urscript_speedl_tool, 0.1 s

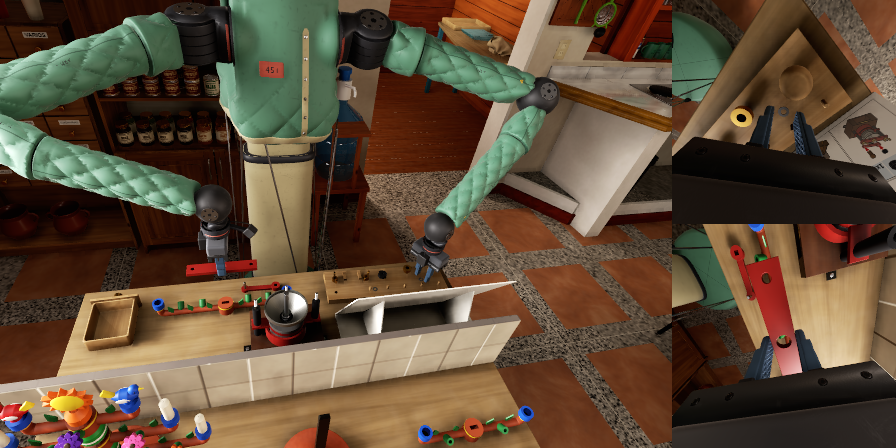R -237 772 704, 0 100 0, 20 0 -98, 32. L 367 930 859, 0 100 0, 66 0 -75, 28. Base. Camera 975, 6 65 76, 100 -9 0

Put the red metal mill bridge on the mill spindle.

speedl(in_tool([0.200, 0.176, -0.146, 0.00, 0.00, 0.00]), a=5) # right
rq_move(206) # right
speedl(in_tool([0.000, 0.000, 0.000, 0.00, 0.00, 0.00]), a=5) # left
rq_move(189) # left
set_base([0.000, 0.000, 0.00])
